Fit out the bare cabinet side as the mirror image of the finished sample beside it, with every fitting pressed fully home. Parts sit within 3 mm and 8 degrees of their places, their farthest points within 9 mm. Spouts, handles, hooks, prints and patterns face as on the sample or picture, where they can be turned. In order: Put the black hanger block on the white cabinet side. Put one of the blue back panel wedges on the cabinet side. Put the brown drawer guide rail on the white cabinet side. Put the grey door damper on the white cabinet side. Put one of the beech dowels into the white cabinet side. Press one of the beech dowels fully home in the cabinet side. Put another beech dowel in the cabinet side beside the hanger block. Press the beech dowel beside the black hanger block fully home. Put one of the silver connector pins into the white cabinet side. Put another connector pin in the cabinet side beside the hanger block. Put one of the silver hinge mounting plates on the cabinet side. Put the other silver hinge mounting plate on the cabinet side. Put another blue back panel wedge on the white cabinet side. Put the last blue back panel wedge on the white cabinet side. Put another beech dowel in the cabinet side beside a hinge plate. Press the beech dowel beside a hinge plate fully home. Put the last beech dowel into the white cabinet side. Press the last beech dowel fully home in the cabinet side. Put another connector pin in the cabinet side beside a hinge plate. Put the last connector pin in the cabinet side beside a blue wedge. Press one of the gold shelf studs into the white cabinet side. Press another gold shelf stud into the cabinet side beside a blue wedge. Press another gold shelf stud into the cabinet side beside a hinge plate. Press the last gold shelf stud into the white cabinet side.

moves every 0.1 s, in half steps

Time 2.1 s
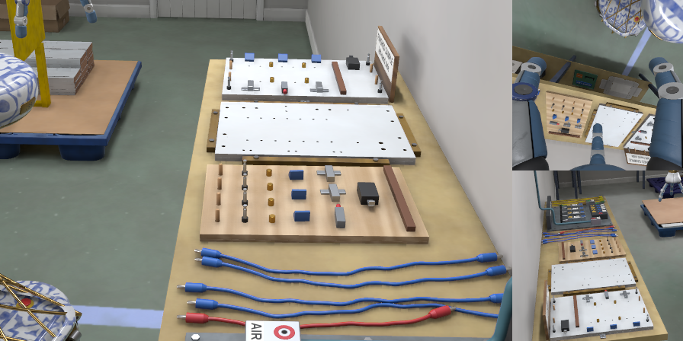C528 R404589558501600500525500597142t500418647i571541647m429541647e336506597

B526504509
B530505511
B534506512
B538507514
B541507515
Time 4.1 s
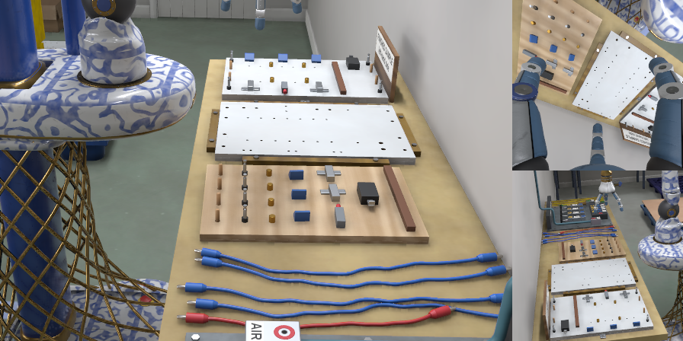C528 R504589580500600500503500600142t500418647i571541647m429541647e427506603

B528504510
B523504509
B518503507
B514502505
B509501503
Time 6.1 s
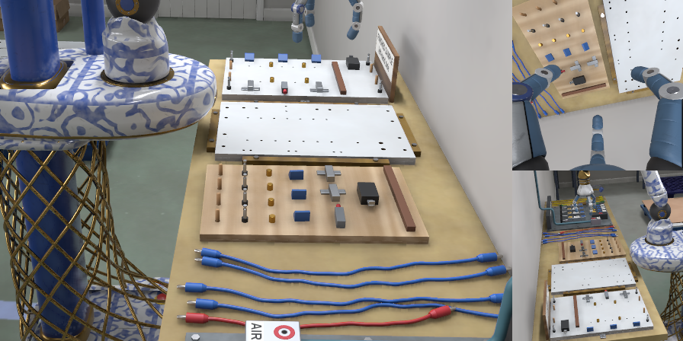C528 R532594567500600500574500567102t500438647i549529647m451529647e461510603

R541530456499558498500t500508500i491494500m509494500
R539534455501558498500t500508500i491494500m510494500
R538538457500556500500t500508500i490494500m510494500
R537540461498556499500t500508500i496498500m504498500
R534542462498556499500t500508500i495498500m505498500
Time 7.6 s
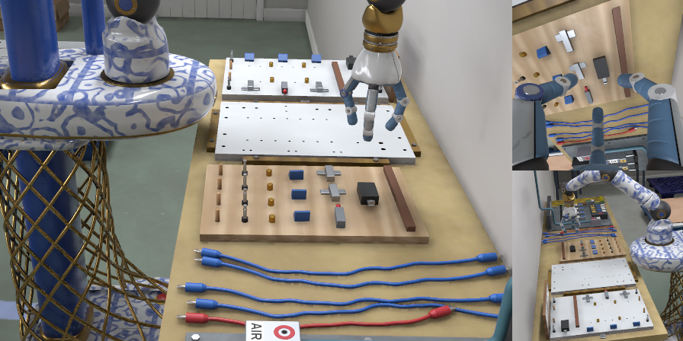C528 R555633542499600500567501426063t500460647i534520647m466520647e500537594

R512564487500556500500
R510564488498558499500
R507564492498558499500
R506562495499556498500
R503550497501556498500
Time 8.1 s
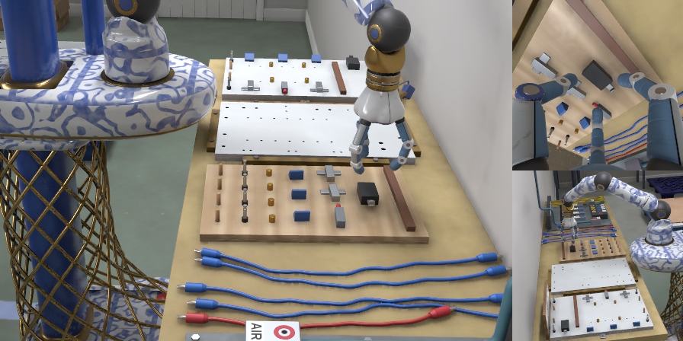C528 R557650539500600500522500402063t500460647i534520647m465520647e508549593

R501538498500554500500
R500522500500534500500
hold
hold
hold
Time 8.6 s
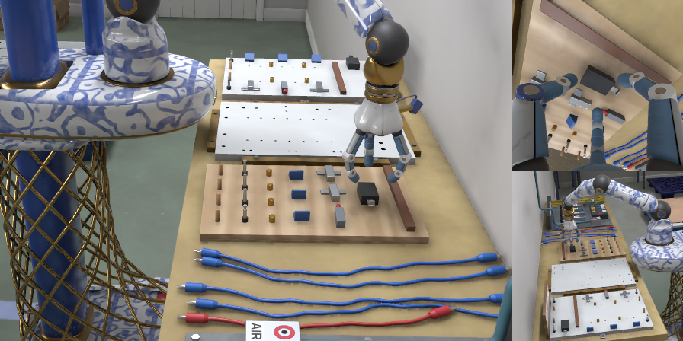C528 R557654539500600500501500400063t500460647i534520647m465520647e510552593

R498512501t500503500i497498500m502499500
R494526500t500505500i495497500m504498500
R494536500t500505500m504498500
R496538501t500505500i495497500m504498500
R498532501t500505500i495497500m504498500
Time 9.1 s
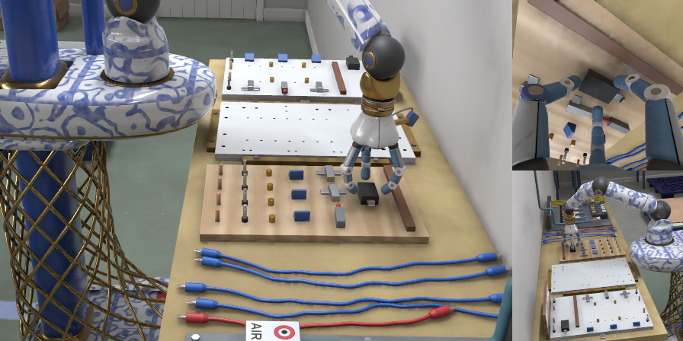C528 R556661539500600500502500400052t500467647i529516647m470517647e511555592

R498522499t500505500i495497500m504498500
Rt500505500i495497500m504498500
Rt500501500i495497500m504498500
Ri495497500m504497500
Ri499500499m504497500
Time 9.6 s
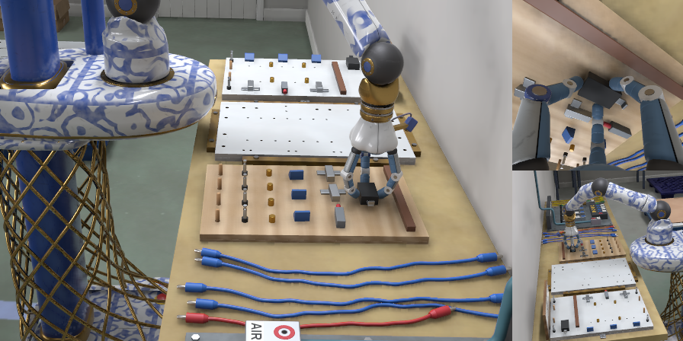C528 R556663539500600500502500400042t500469647i524513648m475514647e512556592

Rm504497500
Rm505498500
R500500500t500510497i487492495m510495496
Rt500519492i476486488m520489489
R500498500t500526488i468482481m528484482
R500488500t500519493i476487488m521488489
R500474500m520489489
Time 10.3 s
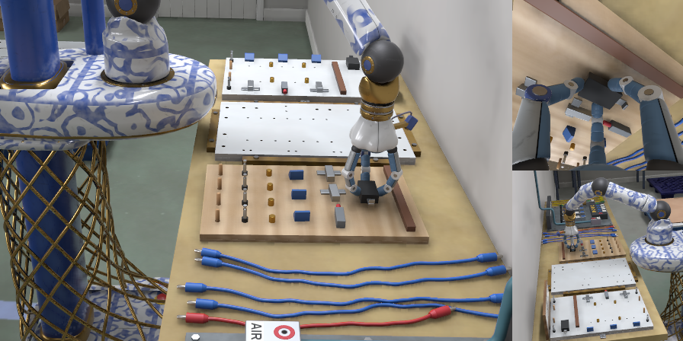C528 R556662539500600500502500400036t500471646i522512646m478512646e512556592

R503458505t500520492i474486486m523488487e495482517
R506446516t500519493i476486487m522489488
R515444546t500516494i478488489m520490490
R521454575500502500500
R528472594
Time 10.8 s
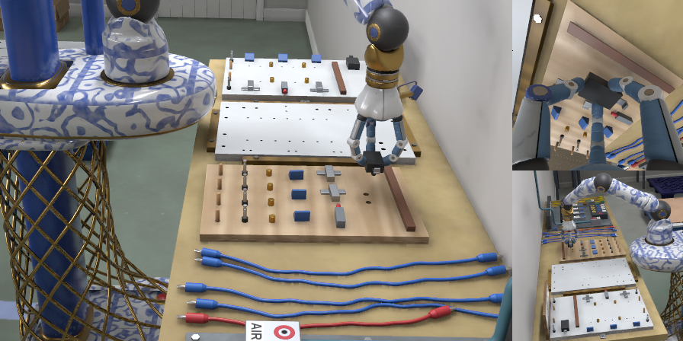C528 R559649550501600500501500400036t500472646i522512646m478512646e509549600

R531486604
R533496606
R533498606
R532500608
R533502606
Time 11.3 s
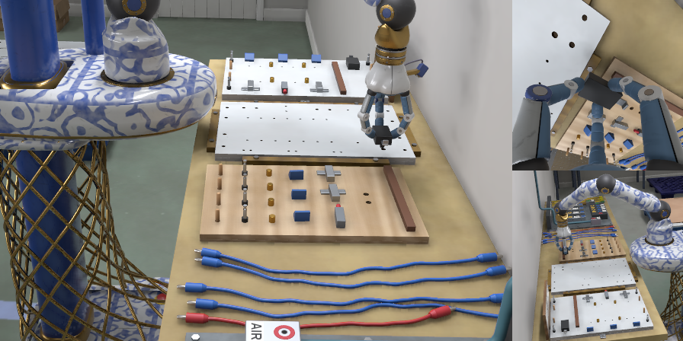C528 R568649578501600500501500400036t500472646i522512646m478512646e508547616

R531504599
R527508590500502500500e502518549
R520520571e504524541
R516530551
R509532526502500501500
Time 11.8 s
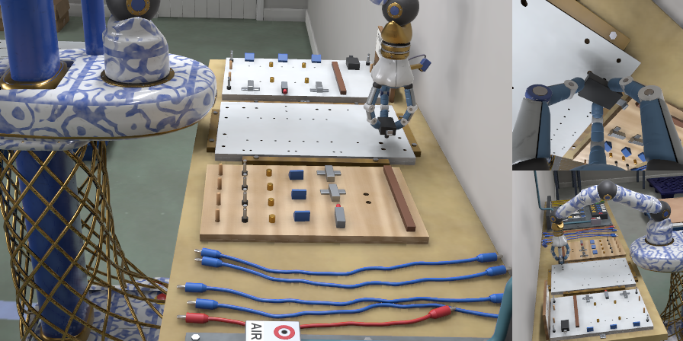C528 R574654597500600499500499400036t500472646i522512646m478512646e508551627

R503526509
R500514500
hold
hold
hold
R496510501501498498500
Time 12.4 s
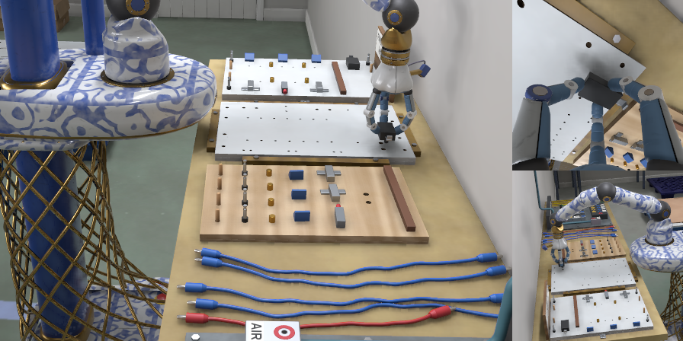C528 R574656597500600500500500400036t500472646i522512646m478512646e509553627

R491520502501496498500
R493520502
R498514501
R500512500
R500512500
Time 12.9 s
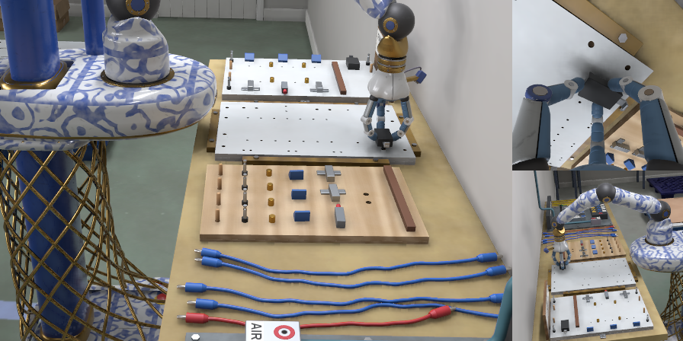C528 R573660598501600500501500400036t500472646i522512646m478512646e510555627

hold
hold
Rm521491489
hold
R499500498t500519492i475486486m524489487
R499506498t500521491i472484484m526487485
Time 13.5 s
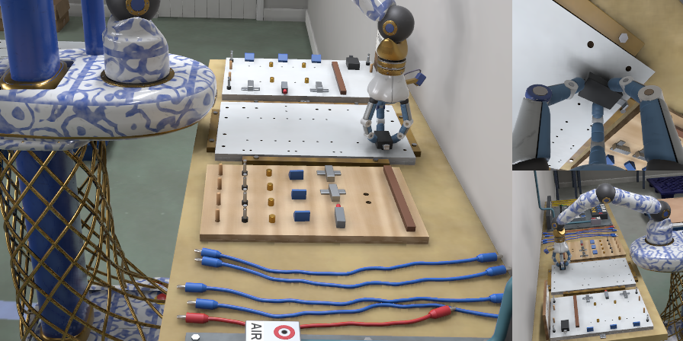C528 R573662598501600500501500400036t500472646i522512646m479513646e510555627

R500512500i471484483m527486484
R500516500
R500518500t500523490i470483482m529486483
R500526500500500500500t500526488i467482479m532484480
R500530500t500529486i464480475m533481477
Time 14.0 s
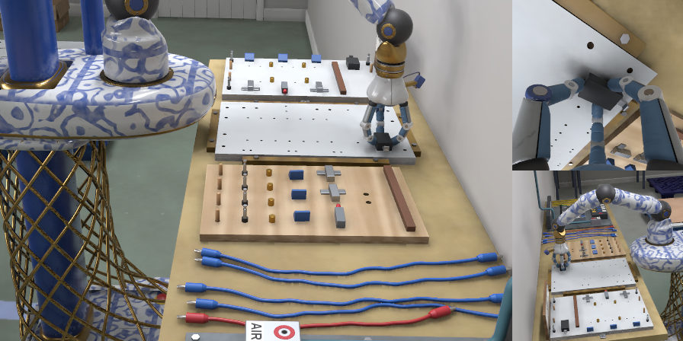C528 R573663598502600500502500400035t500472646i522512646m479512645e511556627

R500530500t500530484i463479473m535480475
hold
hold
R501512498t500516494i479488490m519489491
R501498498t500500501i500500501m501500500
R500498500t500499500m500501500
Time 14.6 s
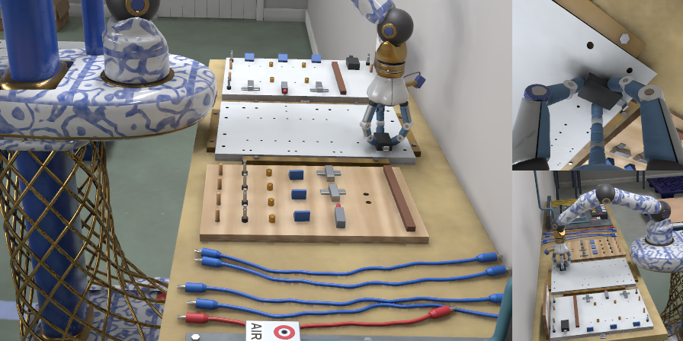C528 R573663598501600500502500400038t500470646i523512646m477512645e511556627

R500498500t500499500i501501500m500501500
Rt500499499i501501499m500501499
R500498500t500499499i501501499m499501499
R500486500t500491500i510506500m491506500
R499472498t500487501i514509500m485509501
R492458493500494500500t500490501i511507500m488507501
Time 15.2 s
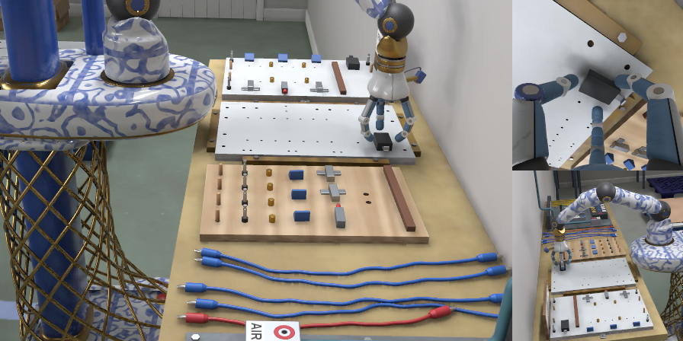C528 R573659597501600500502500400062t500459646i534519646m466519646e510554627

R483450487500484500500t500496501m494504501
R462454468500468500500i502501500
R442466449500452500500
R429482439500442500500i500500501
R425494436498440501500
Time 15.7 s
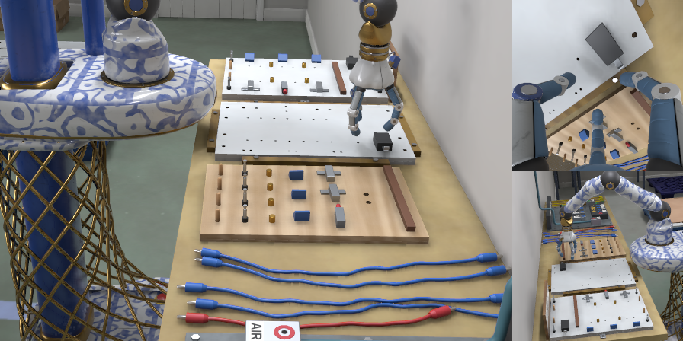C528 R560651586502600500539500408069t500458647i537521646m463521646e503541621

R425500436498440501500
R426500434499440502500e477464453
R424500433499440502500
R424500433499440502500
R425500436499440502500
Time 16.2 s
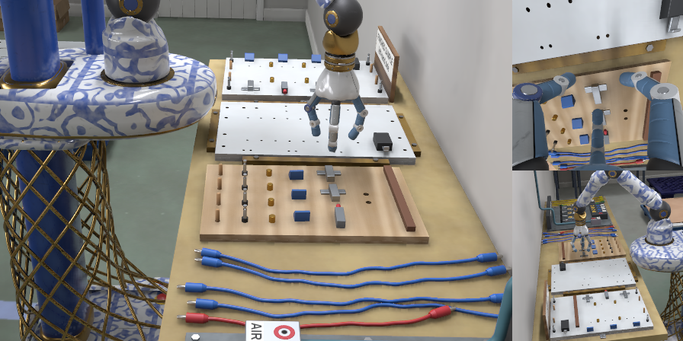C528 R540651569501600500581499441069t500458647i537521647m463521646e496531607

R431500439500442500500
R440502448500442500500
R451504456499440502500
R465510471499440502500
R481516482499444502500
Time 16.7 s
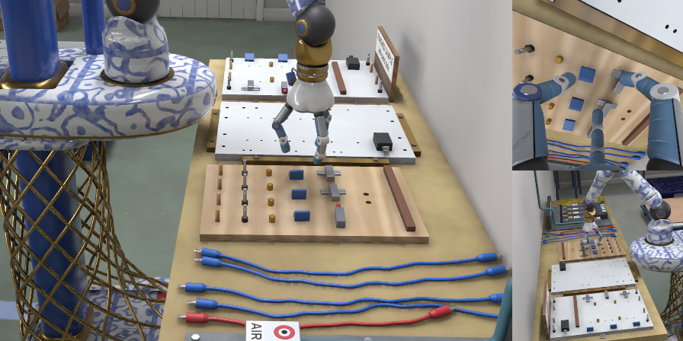C528 R527652558501600500600499491069t500458647i537521647m463521646e489526594

R490512491499464502500
hold
hold
hold
R502516501501496498500t500505500i495498500m504498500
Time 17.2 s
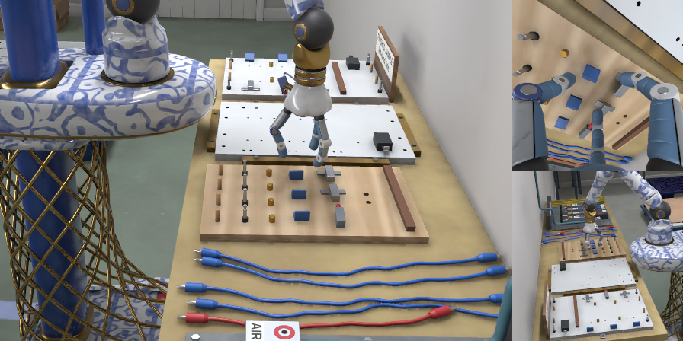C528 R526654557500600500600500502069t500458647i537521647m463521646e489527592

R501530502501490498500
R501540502500490500500t500505500i495497500m504497500
R501540502500492500500t500506500i495497500m504497500
R500534500t500506500i495497500m504497500
R500524500500498500500t500506500i495497500m504498500
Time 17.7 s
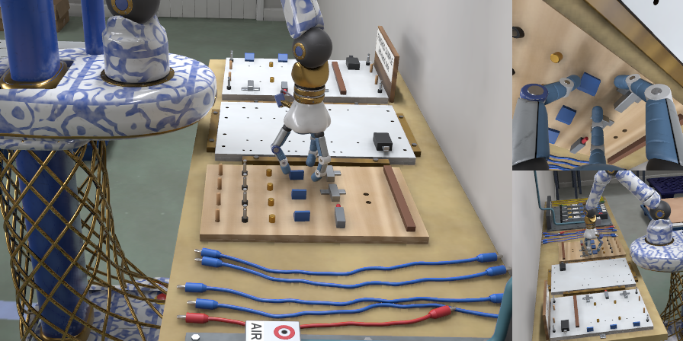C528 R526663558500600500600500508053t500465647i529517647m469517647e493532588

Rt500500499i495497500m504498500
Rt500500499i495497499m504498500
R502502501i495497499m504498500
Rt500501500i495497500m504498500
Rt500500501m504498500
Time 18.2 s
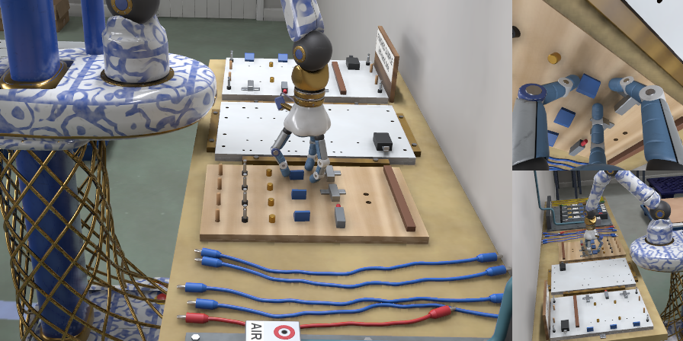C528 R526664558500600500600500509045t500464646i523513646m474515646e494533588

R500500500t500500501i496498500m504498500
Rt500501500i496497500m504498500
Rt500501499i496497500m504498500
Ri496498500m504498500
Ri495498500m504497500
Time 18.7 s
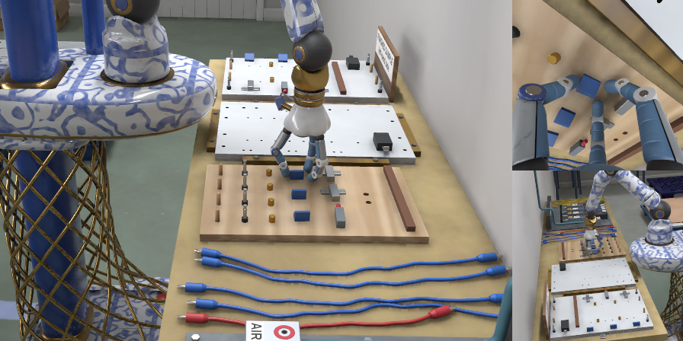C528 R526664558500600500600500509036t500464647i517509647m480512647e494533588

Ri495498500m504497500
Ri496497500m504497500
Ri496497500m504498500
Ri495497500m504498500
Ri495497500m505498500
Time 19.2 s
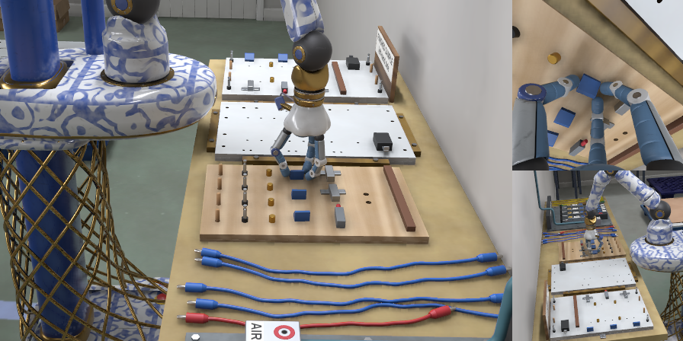C528 R526664558500600500600500509027t500464646i510506647m486508647e494533588

Ri495497500m504498500
Ri495497500m505497500
Ri500500499m505497500
Rm505497500
Rm505497500
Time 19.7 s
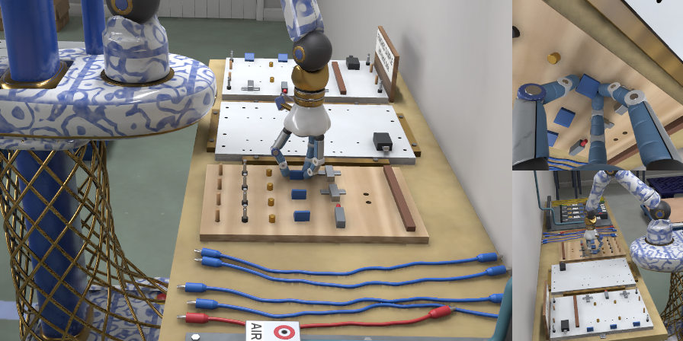C528 R526664558500600500600500509021t500463647i508505647m492505647e494533588

Ri498498499m502499499
Rt500508498i490494495m508495494
Rt500514496i483490490m514491489
Rt500518494i480488486m518488486
R500498500i482489487m518489486
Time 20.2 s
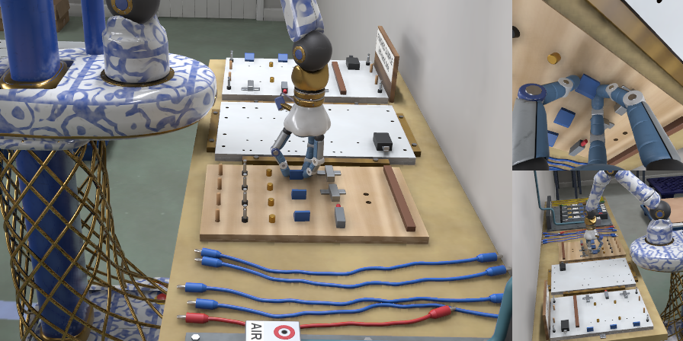C528 R526664558500600500600500509016t500465646i505503645m494503646e494533588

R500488500
R500474500t500517495m519490487
R505456506
R512444514i482489487
R531444536500502500500
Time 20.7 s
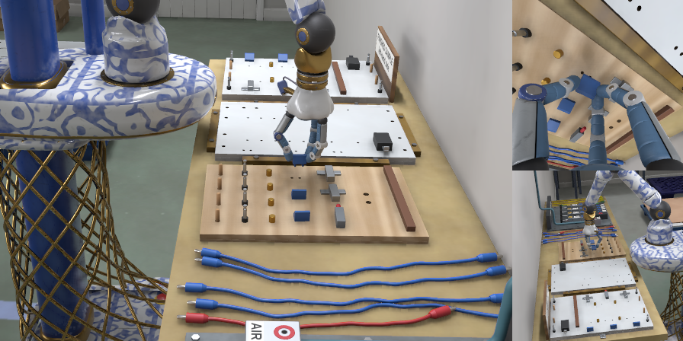C528 R528654560500600500600500508016t500465646i505504645m494503646e490528591

R549454559500504500500t500516495
R562472577500506500500
R569488584500506500500e521512561
R567500581500506500500e527520556
R561508575500506500500
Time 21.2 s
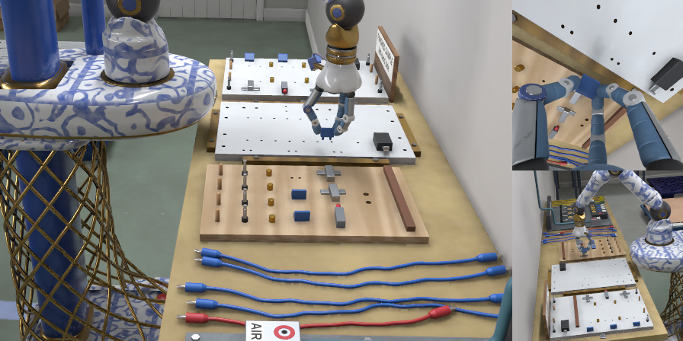C528 R545650580500600499600500503016t500465646i505504645m494503646e493528605

R549518559500506500500
R533530541500506500500
R518532522
R506528508501502498500
hold
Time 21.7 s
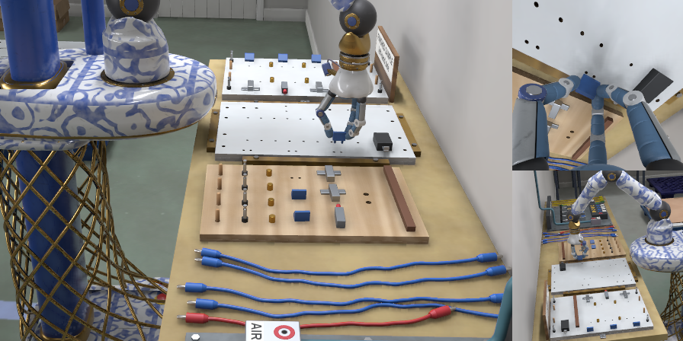C528 R551657587500600499600500499016t500465646i505504645m494503646e499534610

R498506499
R500500500
hold
R500502500
R499512502500496500500
R499520502500492500500
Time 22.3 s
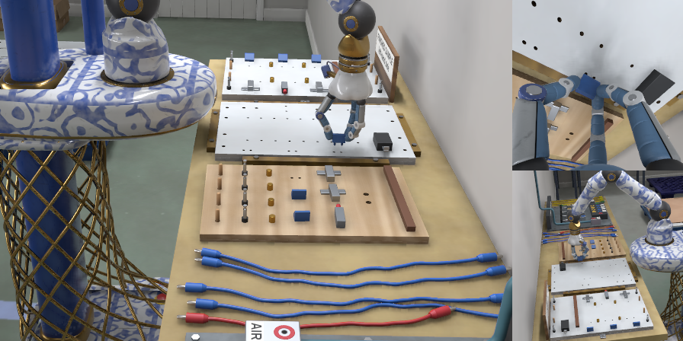C528 R551658587501600499600499500016t500465646i505504645m494503646e500535610

R502520501
R500514500
R500512500
R500512500i481488486
R500508500
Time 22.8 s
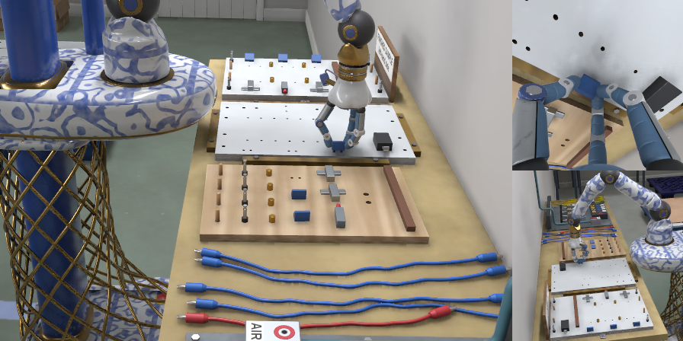C528 R551662587500600499600500503016t500465646i505504645m494503646e502538609

hold
hold
hold
R500506500t500524491i473484477m527484477
R500512500t500531487i468481468m533481468
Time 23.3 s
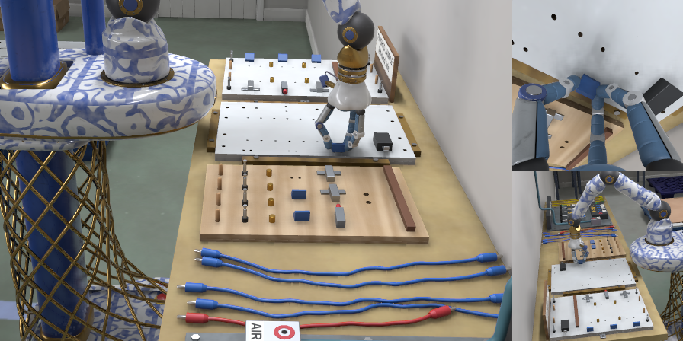C528 R551663587501600499600499503016t500465646i505503645m494503646e502538609

R500516500t500531486i467481467m533481467
R500518500t500532486m533481467
R500524500
R500528500
R500528500i468480468
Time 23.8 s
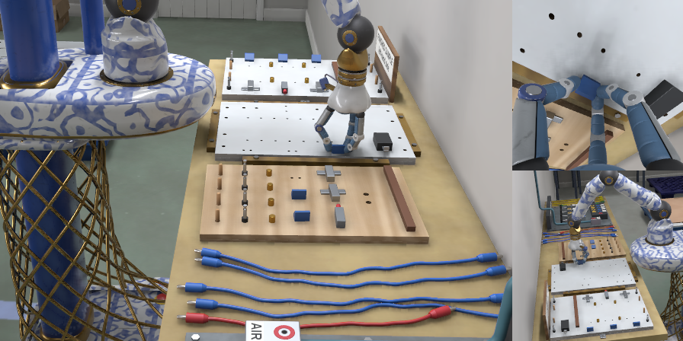C528 R551665587500600499600500503014t500466645i504503645m495503645e503539609

hold
hold
R500512500t500517495i482489487m519489487
R500498500t500501500i499500500m501500500
R500496500t500499500i501500500m499500500
Rt500499499i501501499m499501499
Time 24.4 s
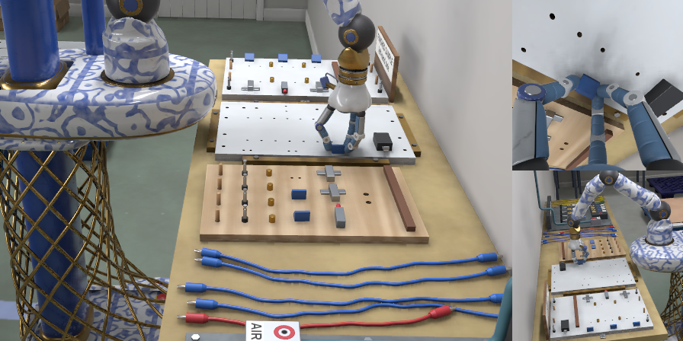C528 R551664587500600499600500503018t500464646i506504646m494504646e503539609

Rt500499499i501500499m499500499
R500498500t500499499i501501499m499501499
R500490500t500491501i511506501m489506501
R500480500t500485501i522512501m479512501
R500470500t500484501i527515501m474515501
